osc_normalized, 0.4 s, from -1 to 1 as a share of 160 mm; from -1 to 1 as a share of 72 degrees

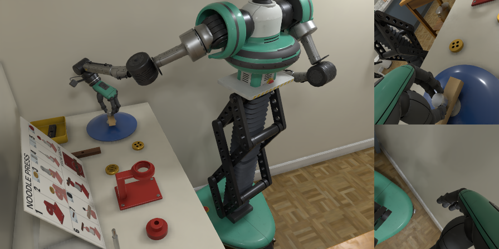R 134 -199 820, -42 -1 -91, 91 3 -42, 96, tips 15 -12 123, 21 106 124, 4 106 125, -13 107 122, -28 104 102. L 345 521 968, -1 -1 -100, 83 56 -1, 19, tips 14 -31 123, 24 -65 125, 6 -65 126, -10 -43 56, -22 -42 51. Base. Camera -757 959 1711, 63 -51 -58, -62 -79 1

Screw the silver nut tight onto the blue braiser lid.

[0.000, 0.000, 0.000, 0.000, 0.000, 0.000, -1.00, 0.000, 0.000, 0.000, 0.000, 0.000, 0.000, 0.000, 0.000, 0.000, 0.000, 0.000, 0.000, 0.000, 0.000, 0.000, 0.001, -0.003, -0.004, 0.007, -0.002, 0.197, 0.49, -0.002, 0.097, 0.014, 0.009, -0.072, 0.009, 0.000, -0.069, 0.018, 0.000, 0.000, 0.000, 0.000, 0.000, 0.000, 0.000, 0.000, 0.000]
